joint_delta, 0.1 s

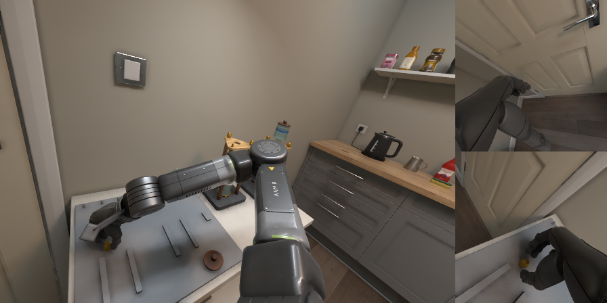R joints -31 110 34 126 58 -51 66, 493 -313 36, 0 -1 -100, 100 0 0, 30, tips 15 24 125, 24 69 125, 7 69 126, -10 40 66, -21 40 60. L joints 123 16 -54 78 64 -115 50, 569 79 382, 0 0 -100, -100 0 0, 96, tips 15 12 123, 21 -106 124, 4 -106 125, -13 -107 122, -28 -104 102. Torso joints 131. Base. Head -68 17. Camera 161 -88 498, 27 -89 -37, -90 -37 23

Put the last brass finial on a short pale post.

R483504497500475509519501t500500500i500501500r500500500l500500500 B500500500 E501500
